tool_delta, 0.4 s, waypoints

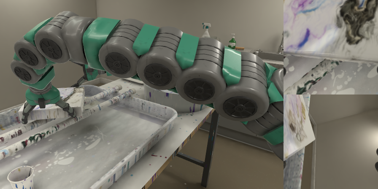R -331 272 882, -96 12 -25, -17 -97 16, 126, tips 0 -75 145, 12 74 147, -12 74 147. L -304 346 643, -15 88 46, 97 3 25, 126, tips 0 77 145, 12 -75 146, -12 -74 147. Camera 489, 1 38 93, 100 -2 0

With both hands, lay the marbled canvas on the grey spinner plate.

R505512474500501506500t500496498i500500500m500500500 L525524492500501500493t500492503i500506502
